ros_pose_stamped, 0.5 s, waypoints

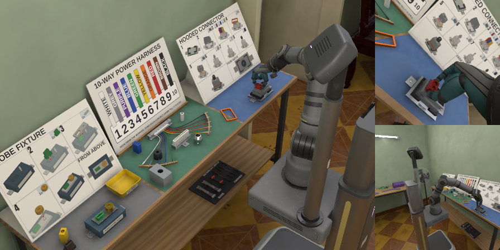R 438 -285 59, 1 1 -100, 100 1 1, 13, tips 13 21 104, 12 55 105, 6 38 52. Base. Camera -499 1312 1372, 49 -59 -64, -78 -63 -2
pose: {position: {x: 0.4382, y: -0.2849, z: 0.0589}, orientation: {x: 0.704, y: 0.710, z: 0.009, w: 0.001}}
gripper: {position: 0.0133}
thumb: {thumb_x: 0.0126, thumb_y: 0.0206, thumb_z: 0.1041}
index: {index_x: 0.0125, index_y: 0.0553, index_z: 0.1050}
middle: {middle_x: 0.0057, middle_y: 0.0378, middle_z: 0.0523}
base: {forward: 0.0000, left: 0.0000, turn_left: 0.000}

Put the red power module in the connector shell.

pose: {position: {x: 0.4390, y: -0.2848, z: 0.0618}, orientation: {x: 0.701, y: 0.713, z: 0.009, w: 0.001}}
gripper: {position: 0.0162}
thumb: {thumb_x: 0.0125, thumb_y: 0.0181, thumb_z: 0.1042}
index: {index_x: 0.0124, index_y: 0.0567, index_z: 0.1052}
middle: {middle_x: 0.0057, middle_y: 0.0378, middle_z: 0.0522}
